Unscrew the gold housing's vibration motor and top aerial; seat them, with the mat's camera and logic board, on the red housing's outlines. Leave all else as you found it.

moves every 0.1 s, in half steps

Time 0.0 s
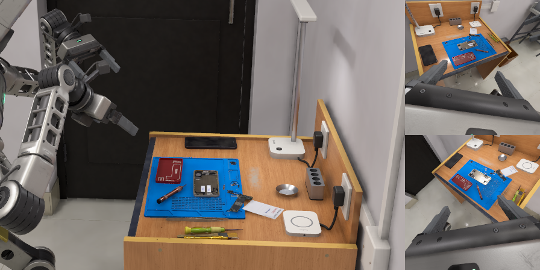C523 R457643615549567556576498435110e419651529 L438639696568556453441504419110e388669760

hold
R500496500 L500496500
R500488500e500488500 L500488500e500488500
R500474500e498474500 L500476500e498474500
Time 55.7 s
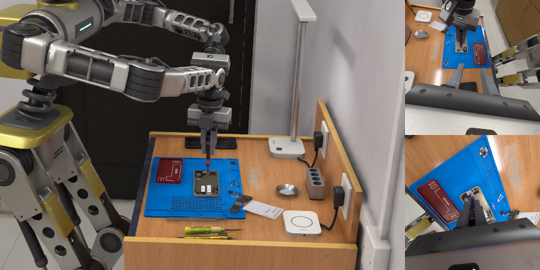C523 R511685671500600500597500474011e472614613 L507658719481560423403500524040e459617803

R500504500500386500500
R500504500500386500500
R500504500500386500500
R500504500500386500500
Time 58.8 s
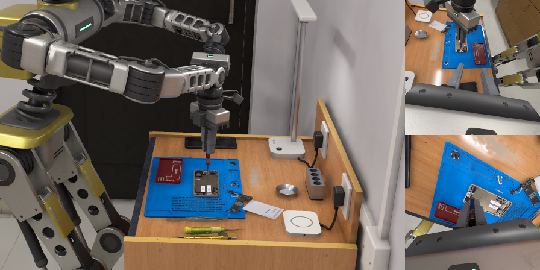C523 R511684672500600500553500415011e472616612 L507658719481560423403500524040e459617803

R500500500500612500500
R500500500500612500500
R500500500500612500500
R500500500500612500500e500502500
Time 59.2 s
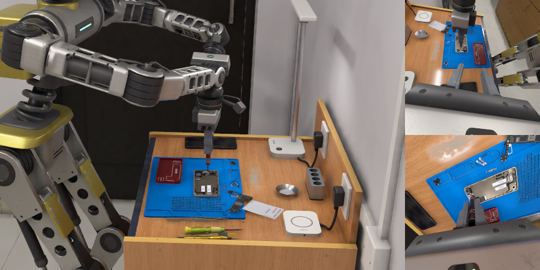C523 R511684672500600500474500403011e472617612 L507658719481560423403500524040e459617803

R500500500500612500500
R500500500500612500500
R498500501500612500500
R500500500500612500500
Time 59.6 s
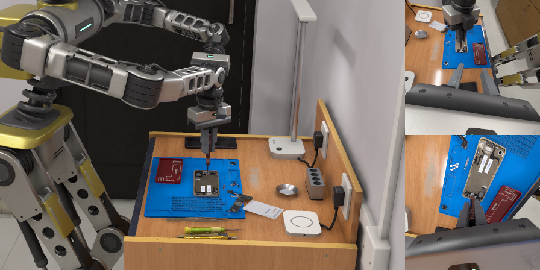C523 R511684672500600500411500454011e471619612 L507658719481560423403500524040e459617803

R500500500500604500500
R500500500500566500500
R500500500500526500500
hold
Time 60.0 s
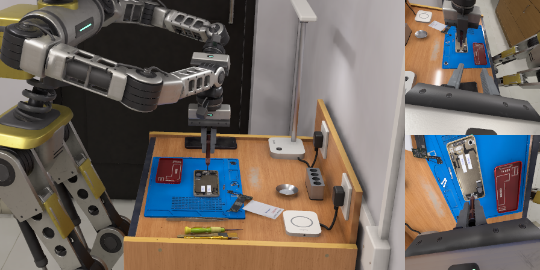C523 R511684672500600500400500503011e471620612 L507658719481560423403500524040e459617803

hold
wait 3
R500502500
R500504500
R500504500
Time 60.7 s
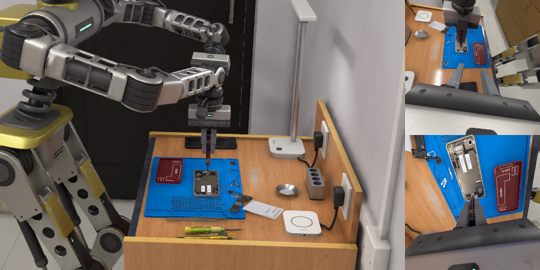C523 R511684672500600500400500503011e471620612 L507658719481560423403500524040e459617803

R500504500
R500504500
R500504500
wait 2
R500500500
R500498500
hold
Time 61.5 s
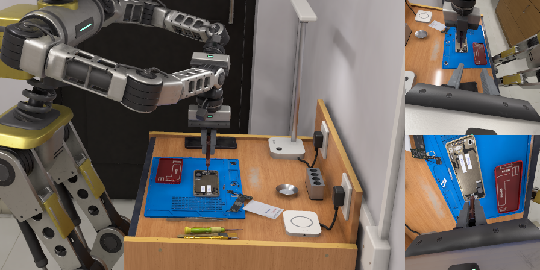C523 R511685672500600500400500503011e471620612 L507658719481560423403500524040e459617803

R500500500
R501502502
R500504500
hold
hold
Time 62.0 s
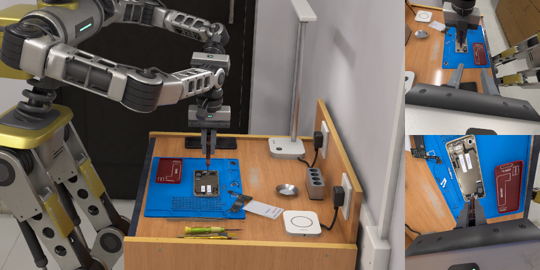C523 R511685672500600500400500503011e471620612 L507658719481560423403500524040e459617803

R500504500500454500500
R500504500500408500500
R500504500500390500500
R500504500500388500500
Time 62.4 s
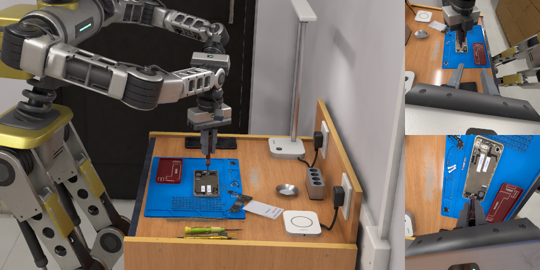C523 R511685672500600500417500444011e471619612 L507658719481560423403500524040e459617803

R500504500500386500500
R500504500500386500500
R500504500500386500500
R500504500500386500500
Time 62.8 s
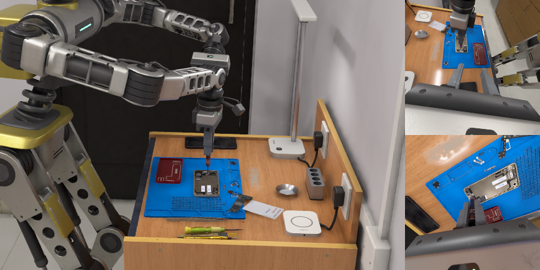C523 R511685672500600500486500401011e472617613 L507658719481560423403500524040e459617803

R500504500500386500500
R500504500500388500500
R500504500500388500500
R500504500500386500500
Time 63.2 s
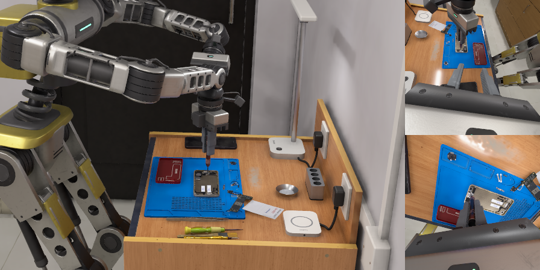C523 R511685672500600500563500423011e472615613 L507658719481560423403500524040e459617803

R500504500502386499500
R500504500502386499500
R500504500500386500500
R500504500500386500500
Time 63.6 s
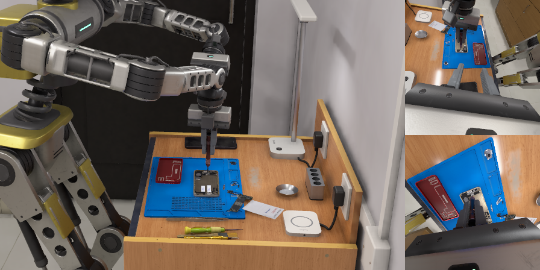C523 R511685672500600500600500495011e473614613 L507658719481560423403500524040e459617803

R500504500500388500500
R500504500500388500500
R500504500500386500500
R500504500500386500500
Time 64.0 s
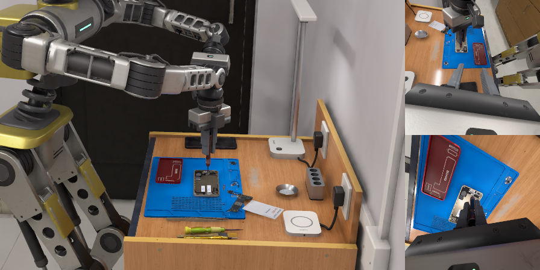C523 R512685672500600500571500570011e473613613 L507658719481560423403500524040e459617803

R498504501500386500500
R498504501500386500500
R498504501500386500500
R500504500501394502500
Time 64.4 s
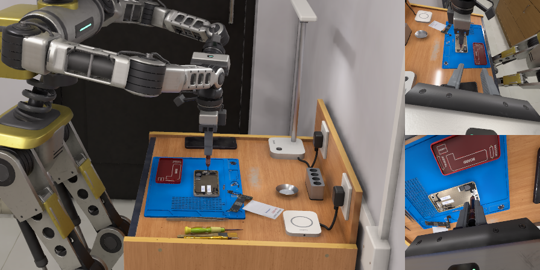C523 R511685672501600500497500600011e473612613 L507658719481560423403500524040e459617803

R500504500501432502500
hold
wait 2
R500502500
R500498500
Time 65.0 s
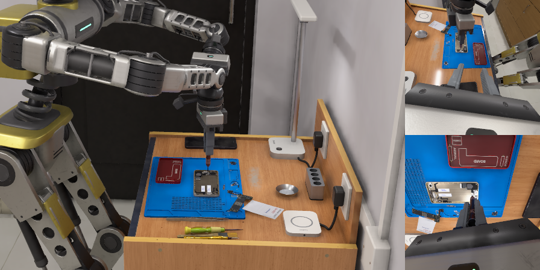C523 R512685672500600500477500597011e473612613 L507658719481560423403500524040e459617803

R500496500
R500494500500506500500
R500496500500546500500
R500498500500588500500
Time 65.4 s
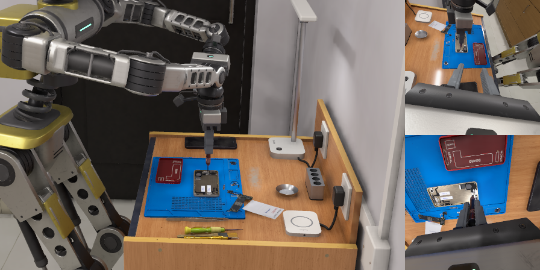C523 R512684672500600500500500600011e473611613 L507658719481560423403500524040e459617803

R500500500500608500500
R500500500500610500500
R500500500500612500500
R499500498500612500500
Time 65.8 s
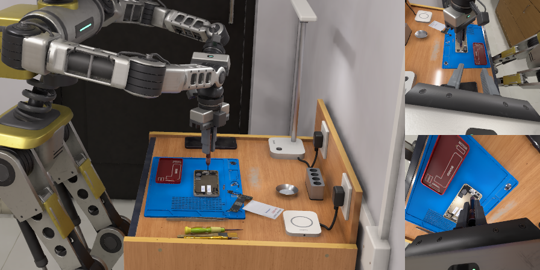C523 R512684672500600500565500576011e473612613 L507658719481560423403500524040e459617803

R499500498500612500500
R500500500500612500500
R499500503500612500500
R499500503500612500500
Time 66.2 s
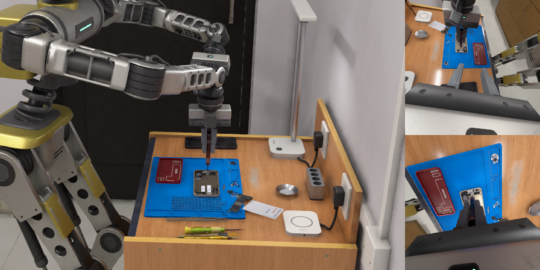C523 R511684672500600500600500493011e473613613 L507658719481560423403500524040e459617803

R500500500500612500500
R500500500500612500500
R500500500500612500500
R500500500500612500500
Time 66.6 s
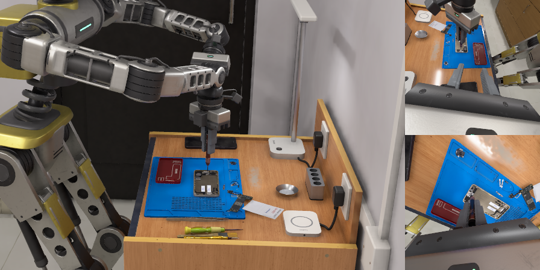C523 R511684672500600500562500422011e472615612 L507658719481560423403500524040e459617803

R500500500500612500500
R500500500500612500500e500500500
R500500500500612500500
R500500500500612500500
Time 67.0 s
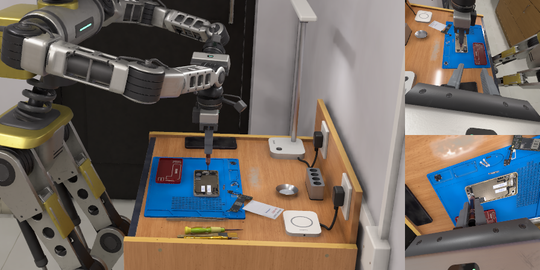C523 R511684672500600500484500401011e472615612 L507658719481560423403500524040e459617803

R498500501500612500500
R500500500500612500500
R500500500500612500500
R500500500500612500500
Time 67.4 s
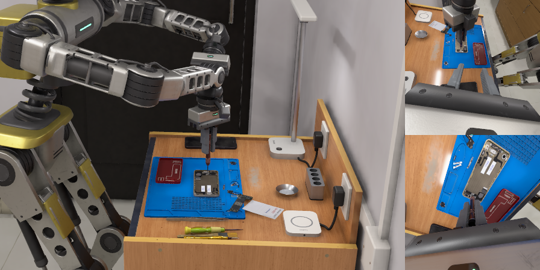C523 R511684672500600500417500445011e472617612 L507658719481560423403500524040e459617803

R500500500501612502500
R502500499501606502500
R500500500500568500500
hold
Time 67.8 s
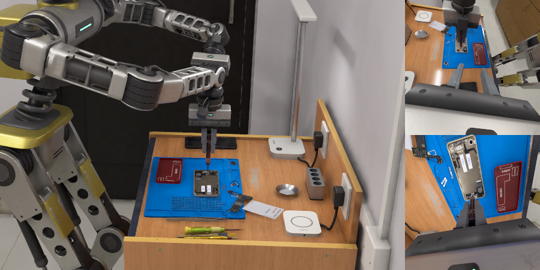C523 R511684672500600500400500503011e471619612 L507658719481560423403500524040e459617803

hold
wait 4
R502502499
R502504499
R500504500
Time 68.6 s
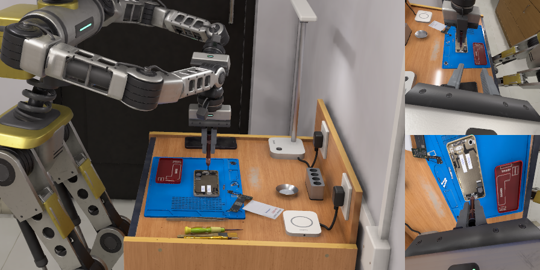C523 R512684672500600500400500502011e471619612 L507658719481560423403500524040e459617803

R498504501
hold
R500504500
hold
R500504500500502500500
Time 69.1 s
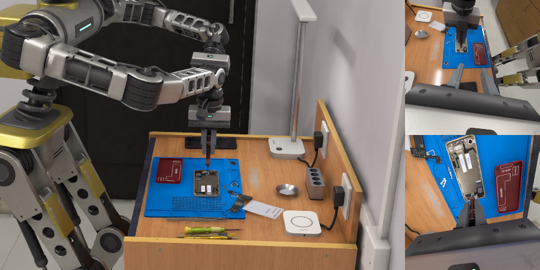C523 R511685672500600500400500502011e471620612 L507658719481560423403500524040e459617803

hold
hold
R500504500500454500500
R500504500500408500500
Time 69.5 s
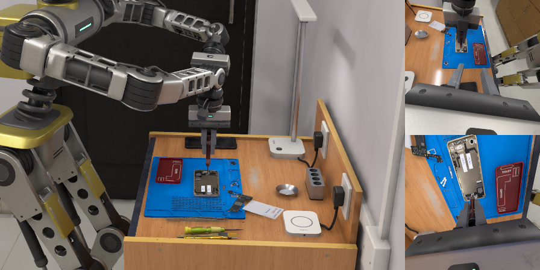C523 R511685672500600500400500491011e471619612 L507658719481560423403500524040e459617803

R500504500500388500500
R502504499500386500500
R502504499500386500500
R500504500499386498500
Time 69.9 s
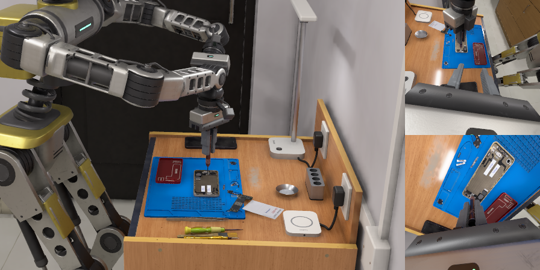C523 R512685672499600501439500421011e472617613 L507658719481560423403500524040e459617803

R500504500499386498500
R500504500500386500500
R500504500500388500500
R500504500500388500500
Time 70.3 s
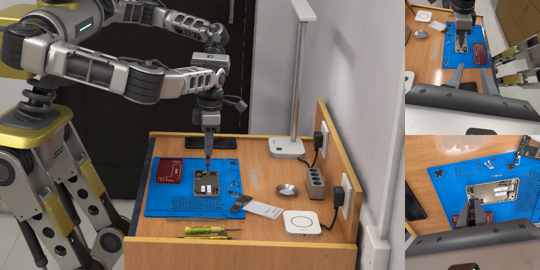C523 R511685672500600500517500401011e472616613 L507658719481560423403500524040e459617803

R500504500500386500500
R500504500500386500500
R500504500500386500500
R500504500500386500500
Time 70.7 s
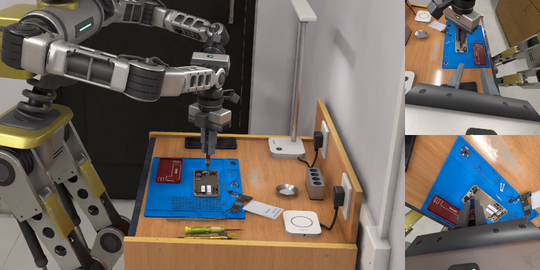C523 R511685672500600500584500446011e473614613 L507658719481560423403500524040e459617803

R500504500500386500500
R499504498500386500500
R499504498500386500500
R499504498500388500500
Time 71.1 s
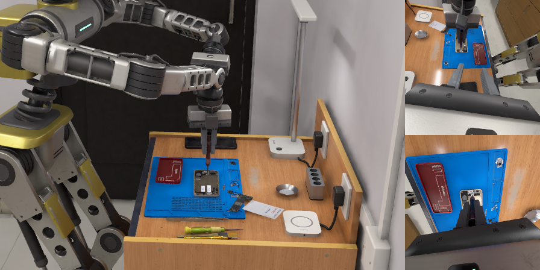C523 R511685672500600500599500516011e473613613 L507658719481560423403500524040e459617803

R499504498500388500500
R501504497500386500500
R501504497500386500500
R501504497500386500500
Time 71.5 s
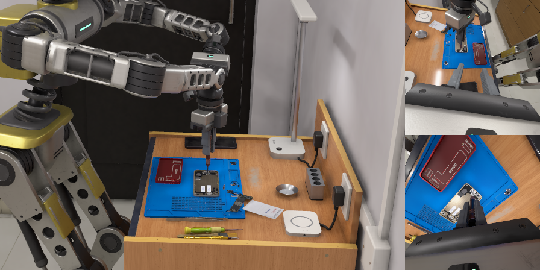C523 R511685672500600501546499589011e473612613 L507658719481560423403500524040e459617803

R502504499498386501500
R500504500497394499500
R500504500499434498500
R500504500500474500500
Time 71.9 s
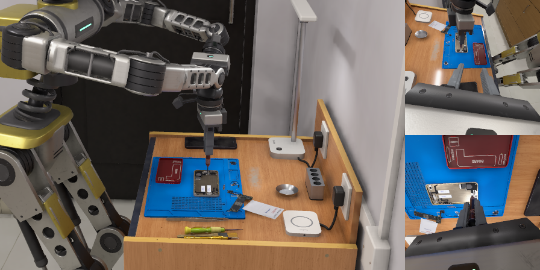C523 R511685672500600500479500598011e473612613 L507658719481560423403500524040e459617803

hold
hold
R499500498
hold
